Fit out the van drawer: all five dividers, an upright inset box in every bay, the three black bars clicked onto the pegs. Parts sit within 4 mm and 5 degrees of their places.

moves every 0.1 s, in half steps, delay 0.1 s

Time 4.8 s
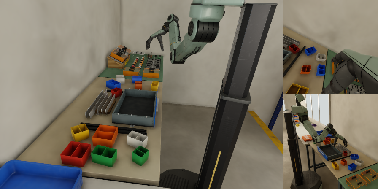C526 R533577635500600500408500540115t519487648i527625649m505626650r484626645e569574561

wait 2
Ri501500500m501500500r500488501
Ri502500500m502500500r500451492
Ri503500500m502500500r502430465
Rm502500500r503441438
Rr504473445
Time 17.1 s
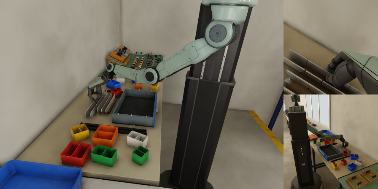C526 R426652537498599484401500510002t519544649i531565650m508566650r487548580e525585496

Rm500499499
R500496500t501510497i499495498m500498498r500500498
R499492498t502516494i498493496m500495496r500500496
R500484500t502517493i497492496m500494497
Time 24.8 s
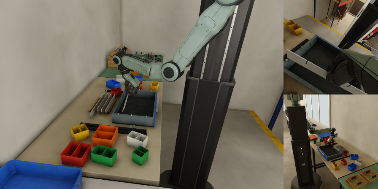C526 R487632531471594519595531490000t519547649i531562650m508563649r486551568e545571474

hold
hold
hold
R499502498489502500500
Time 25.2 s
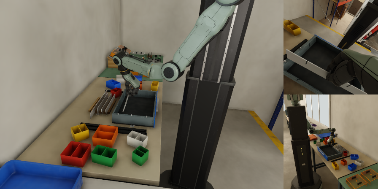C526 R487633531472594519595530489000t519547649i531562650m508563649r486551568e546571474

R499506498480504499500
R496514501485504493500
R494516502493502488500
R497512503499500490500
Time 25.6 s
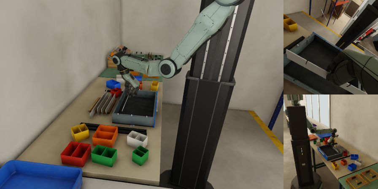C526 R487636531476597510595525483000t519547649i531562650m508563649r486551568e542568478

R499506504
R501506502505500496500
R499514498508498493500
R497520497505498492500
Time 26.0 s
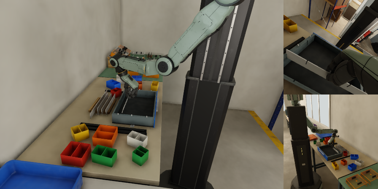C526 R487638532481598512597520484000t519547649i531562650m508563649r486551568e539566479

R495522498501500491500
R497518499499502492500
R500512500
R502504499499500498500
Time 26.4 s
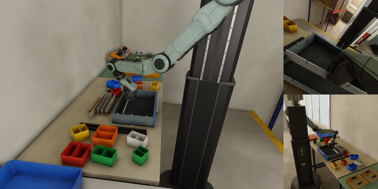C526 R486643531488598513598514484000t519547648i531562650m508563649r486551568e534563480

R506504498
hold
R504504501499500498500
R504502501
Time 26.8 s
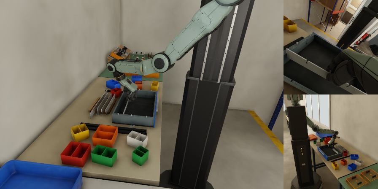C526 R487643531488598513598514484000t519547649i531562650m508563649r486551568e533562480

R504502501
R504502499499500498500
R502502499
hold
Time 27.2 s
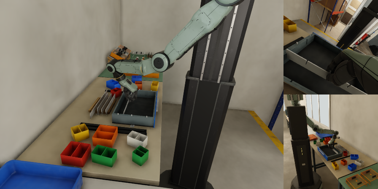C526 R487644531489599513598512484000t519546649i531562650m508563649r486551568e533562481

R502500499
hold
hold
R500504500499500498500
R498508501497500497500
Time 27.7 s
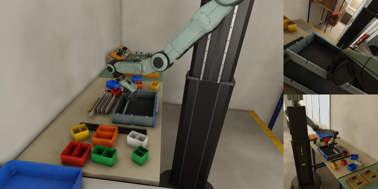C526 R487644531490599513598512484000t519546649i531562650m508563649r486551568e532561481

R500508500497500497500
R501506502
R501508502501500497500
R502514499504500499500
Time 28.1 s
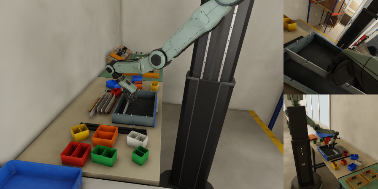C526 R487646531492599511598510484000t519546649i531562650m508563649r486551568e529558483

R501518497
R500518500501500497500t504518494i498492497m500494498
R500514500
R500512500
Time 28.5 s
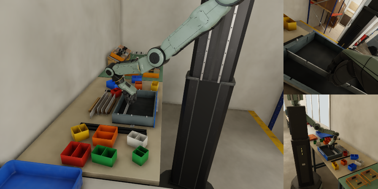C526 R487649531493599513598509484000t519546649i531562650m508563649r486551568e526555484

R500508500
R502502499
hold
hold
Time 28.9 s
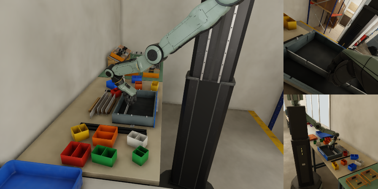C526 R487651531494599513598508484000t520546649i531562650m508563650r486551568e524553485

Rt502514496i499494498m499496498
Rt501505498i500498499m500498499
Rt500499500i500501500m500501500
hold
Ri499501500m500501500
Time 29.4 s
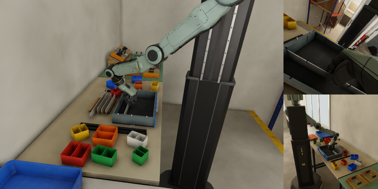C526 R487651531494599513598508484000t519544649i531563650m508564650r486551568e525554485

Rt500500499i500501500m500501500
Rt500498500i500503500m500503500
Rt500494500i500508500m500507500r500499503
Rt500493500i500508500m500507500r500498507
Rt500497500r500497508
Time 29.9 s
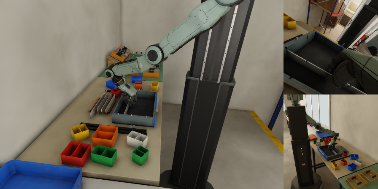C526 R487651531494599513598508484009t519540649i530568650m508569650r487551569e525554485

Rt500501500r500498508
hold
R500498500r500500503
R500490500
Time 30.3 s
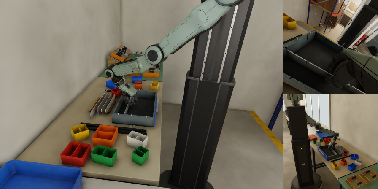C526 R487651531494599513598508484013t519539649i531572650m508572650r487548578e525554485

R500478500r500500501
R500460500
R500446500
R489442506505500507500
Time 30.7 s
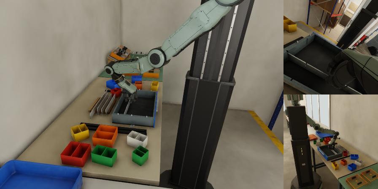C526 R487645531493599513598509484013t519540649i531572650m508572650r487548579e528557483

R478442514510500516500
R479450514512500521500
R493464505514500522500
R509476495514500521500
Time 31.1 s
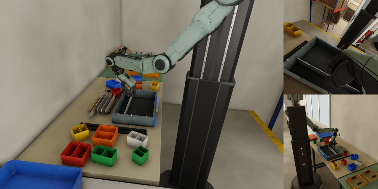C526 R482633534481596520597522485013t519540649i531572650m508572650r487548579e534563479

R522484486511500517500
R530488483507500512500
R521494488
hold
